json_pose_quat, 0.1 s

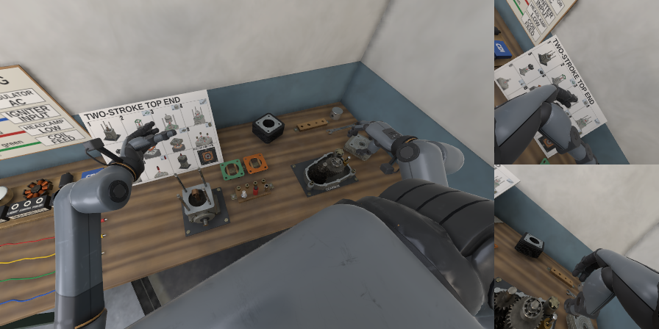R 292 -555 195, 39 -11 -91, 89 -20 40, 45, tips 16 16 123, 26 78 125, 6 78 125, -13 40 67. L 549 -1 295, 37 -92 -10, -83 -38 40, 96, tips 17 13 122, 29 -106 123, 6 -107 125, -18 -107 121. Base. Camera 112 -34 678, 48 -27 -83, -48 -88 0
{"right": {"position": [0.292, -0.555, 0.195], "rotation": [0.167, 0.765, 0.610, 0.121], "gripper": 0.045, "thumb": [0.016, 0.016, 0.123], "index": [0.026, 0.078, 0.125], "middle": [0.006, 0.078, 0.125], "ring": [-0.013, 0.040, 0.067]}, "left": {"position": [0.549, -0.001, 0.295], "rotation": [0.480, 0.688, -0.281, 0.466], "gripper": 0.096, "thumb": [0.017, 0.013, 0.122], "index": [0.029, -0.106, 0.123], "middle": [0.006, -0.107, 0.125], "ring": [-0.018, -0.107, 0.121]}, "base": [0.000, 0.000, 0.000]}

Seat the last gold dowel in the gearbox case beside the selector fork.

{"done": true}
